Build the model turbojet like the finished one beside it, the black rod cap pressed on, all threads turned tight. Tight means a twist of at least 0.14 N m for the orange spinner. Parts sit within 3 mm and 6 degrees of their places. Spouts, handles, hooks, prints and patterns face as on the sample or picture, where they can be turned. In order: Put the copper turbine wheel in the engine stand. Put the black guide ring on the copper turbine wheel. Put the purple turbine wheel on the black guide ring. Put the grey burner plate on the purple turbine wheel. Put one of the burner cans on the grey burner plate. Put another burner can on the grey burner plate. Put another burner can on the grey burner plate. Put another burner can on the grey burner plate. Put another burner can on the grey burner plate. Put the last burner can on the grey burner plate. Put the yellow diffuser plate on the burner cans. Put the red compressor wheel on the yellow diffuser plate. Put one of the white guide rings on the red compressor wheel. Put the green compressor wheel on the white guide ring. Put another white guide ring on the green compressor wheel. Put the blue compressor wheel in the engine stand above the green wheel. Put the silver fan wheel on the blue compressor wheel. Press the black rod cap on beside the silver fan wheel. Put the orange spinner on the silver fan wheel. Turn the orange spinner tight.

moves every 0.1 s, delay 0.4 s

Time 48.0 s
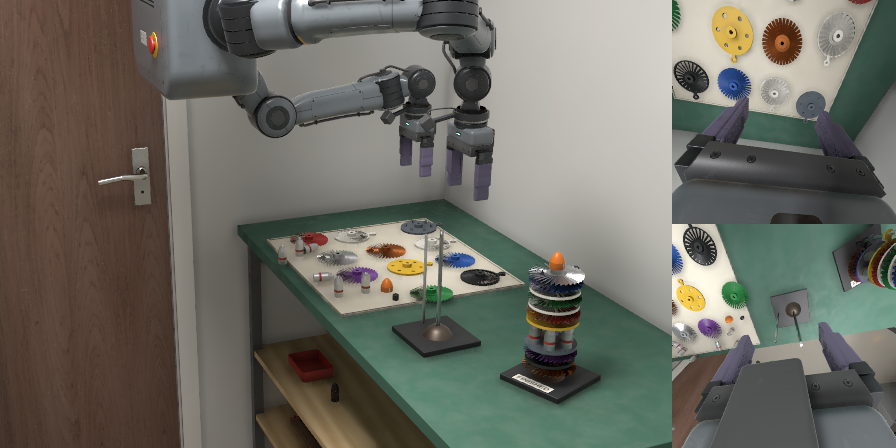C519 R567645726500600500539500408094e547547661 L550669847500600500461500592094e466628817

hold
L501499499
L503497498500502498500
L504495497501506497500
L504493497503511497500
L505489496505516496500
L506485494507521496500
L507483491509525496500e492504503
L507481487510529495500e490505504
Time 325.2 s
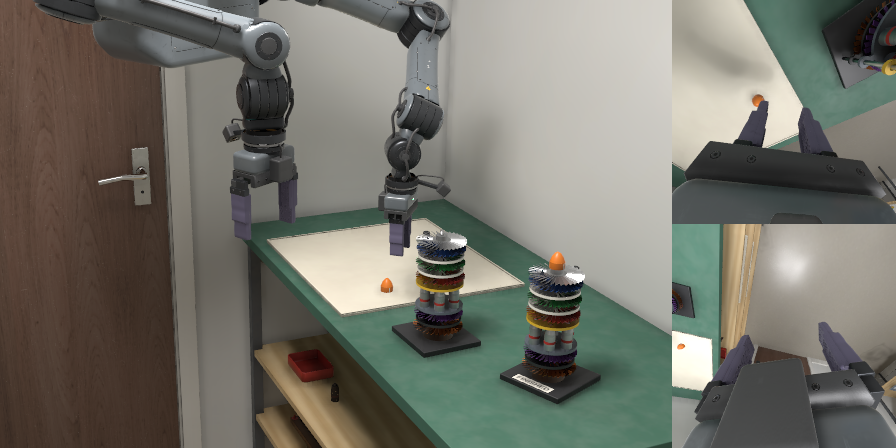C519 R475633637500600500437500422094e409536623 L536689759500600500472500404044e550578818

L493522519499485500500
L495520513500490500500
L498517506500495500500
L499510502500498500500
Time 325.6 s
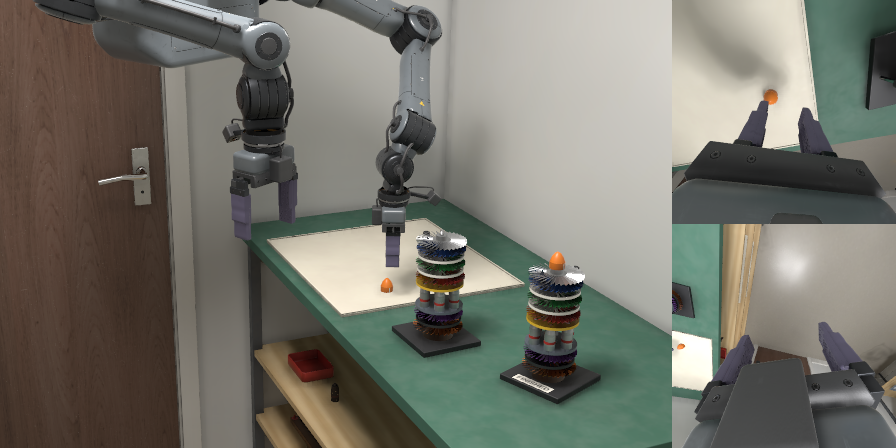C519 R475633637500600500437500422094e409536623 L533699769500600500500500400044e546582825

hold
hold
hold
L500504500
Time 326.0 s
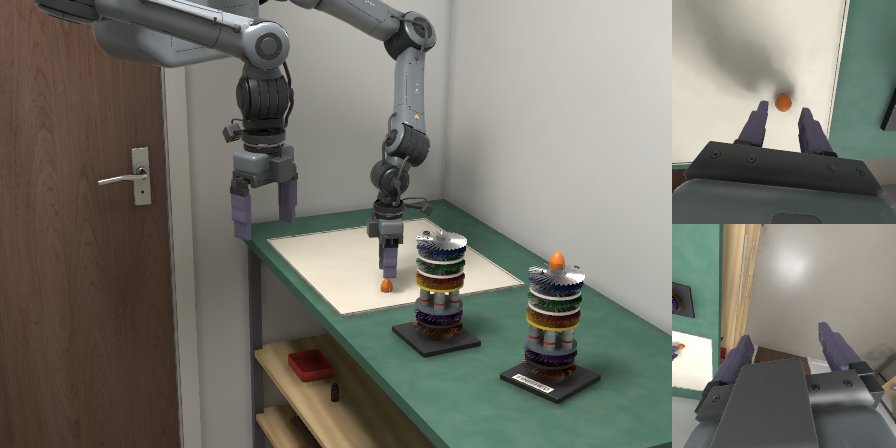C519 R475633637500600500437500422094e409536623 L531708774500600500513500401044e543586828

L500509500
L500515500
L500518500
L500516500
L500511500
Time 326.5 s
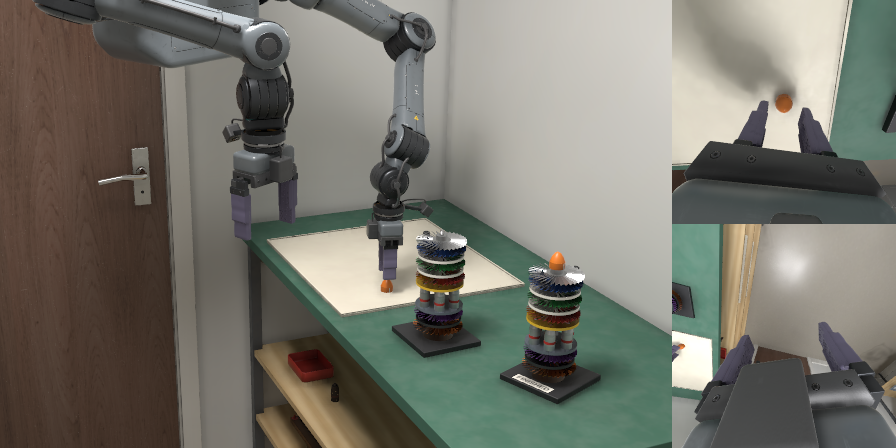C519 R475633637500600500437500422094e409536623 L531708774500600500514500401044e543587828

L500506500
hold
hold
L501499500500500500460
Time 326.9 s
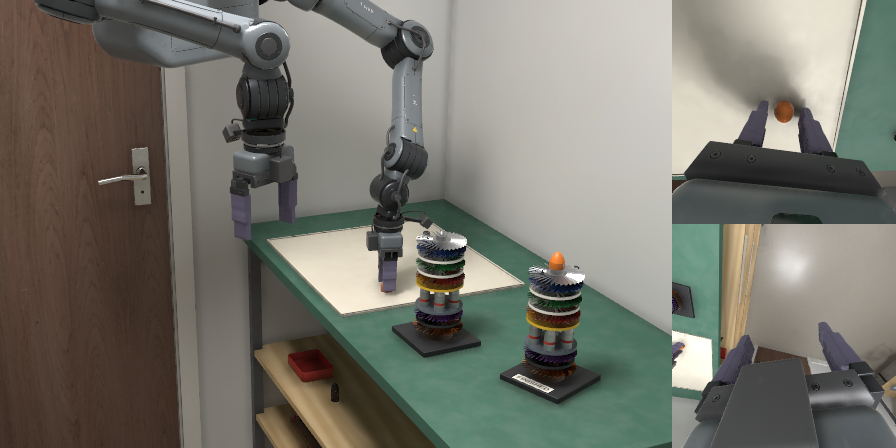C519 R475633637500600500437500422094e409536623 L531715774500600500513500401044e542591825

L501500500500500500460
L500500500500500500460
hold
hold
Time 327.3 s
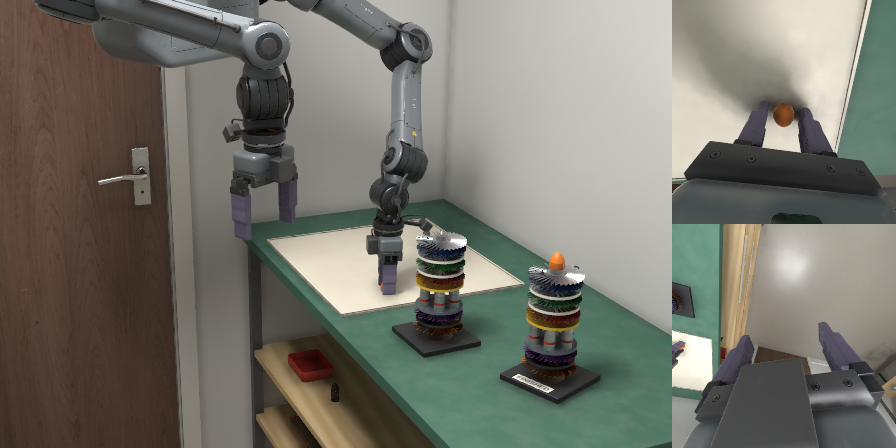C519 R475633637500600500437500422094e409536623 L531717774500600500513500401044e541591824

L500500500500500500470
hold
hold
L500499500
